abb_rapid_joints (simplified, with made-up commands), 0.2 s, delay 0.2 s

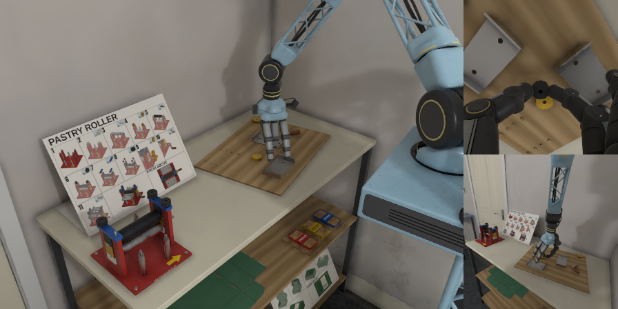R joints 41 49 32 111 -46 34 -119, 652 -167 917, 0 -1 -100, -78 62 0, 20, tips 0 -23 175, 30 101 174, 0 20 177, -30 100 174. Torso joints 614. Camera -66 1014 1707, 51 -68 -52, -80 -60 -1
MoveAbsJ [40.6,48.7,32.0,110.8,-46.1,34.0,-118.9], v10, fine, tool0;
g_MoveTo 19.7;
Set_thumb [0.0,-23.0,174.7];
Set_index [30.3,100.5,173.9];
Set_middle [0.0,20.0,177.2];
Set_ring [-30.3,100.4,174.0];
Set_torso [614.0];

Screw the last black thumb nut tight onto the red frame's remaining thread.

MoveAbsJ [38.9,47.8,32.9,112.2,-46.5,34.1,-118.9], v150, fine, tool0;
g_MoveTo 5.3;
Set_thumb [0.0,-2.7,166.9];
Set_index [30.3,94.3,176.8];
Set_middle [0.0,-11.3,162.1];
Set_ring [-30.3,94.1,175.9];
